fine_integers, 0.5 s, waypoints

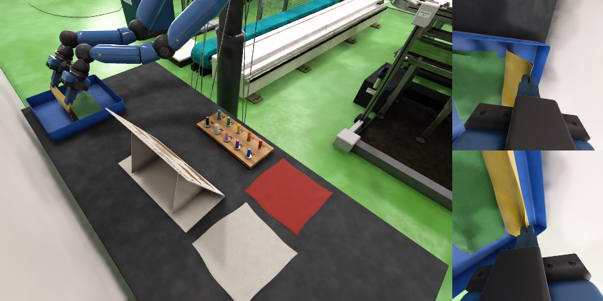R 776 -196 121, 64 7 -76, 76 8 65, 2. L 758 -25 121, 64 7 -77, 76 8 64, 2. Base. Camera 753 1059 786, -42 -51 -75, -79 61 3
77600,-19583,12058,17290,19192,7040,243,75819,-2473,12087,17284,19216,6993,229,0,0,0

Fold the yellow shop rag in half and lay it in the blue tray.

73991,-19917,9167,17204,19067,7213,0,72258,-2782,9214,17223,19270,7046,0,-54,10,-8
